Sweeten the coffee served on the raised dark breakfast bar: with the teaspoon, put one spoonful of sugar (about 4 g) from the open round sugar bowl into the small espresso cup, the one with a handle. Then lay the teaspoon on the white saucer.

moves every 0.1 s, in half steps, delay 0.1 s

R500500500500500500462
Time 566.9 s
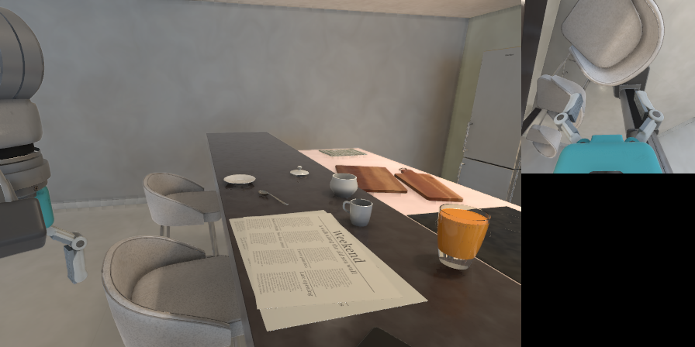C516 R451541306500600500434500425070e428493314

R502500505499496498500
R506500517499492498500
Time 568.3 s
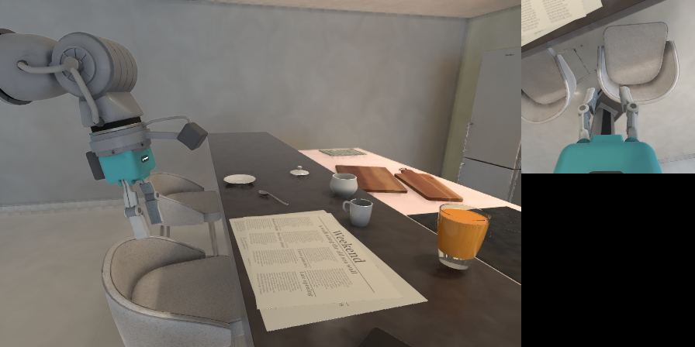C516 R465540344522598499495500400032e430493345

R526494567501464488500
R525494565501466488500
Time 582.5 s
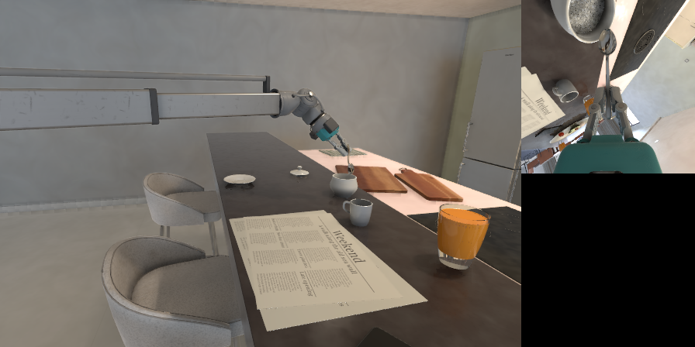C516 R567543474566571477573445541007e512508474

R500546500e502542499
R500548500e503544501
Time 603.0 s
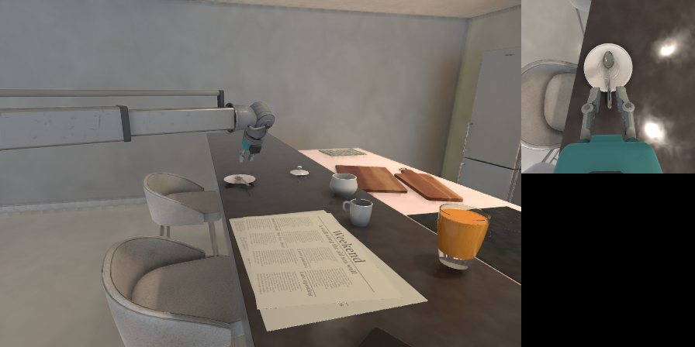C516 R490556506474579556591500542022e481517467

hold
hold
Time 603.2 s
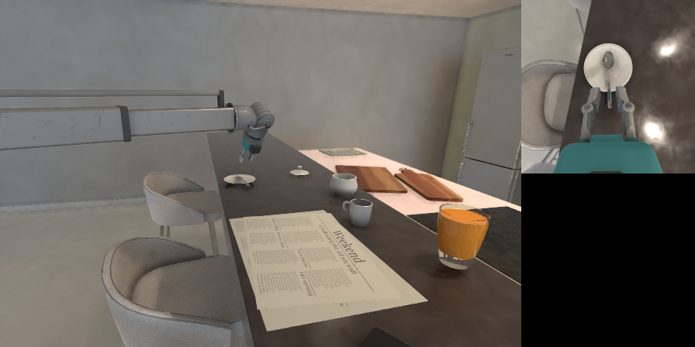C516 R490556506474579556591500542022e481517467

hold
hold
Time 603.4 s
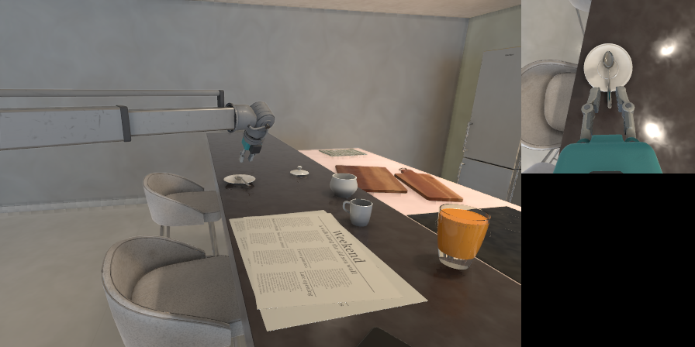C516 R490556506474579556591500542022e481517467

hold
hold
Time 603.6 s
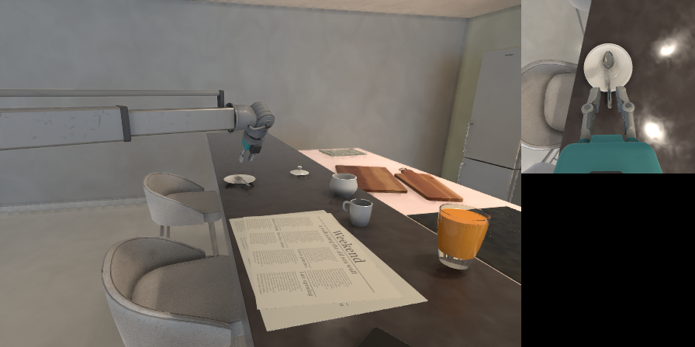C516 R490556506474579556591500542022e481517467

done
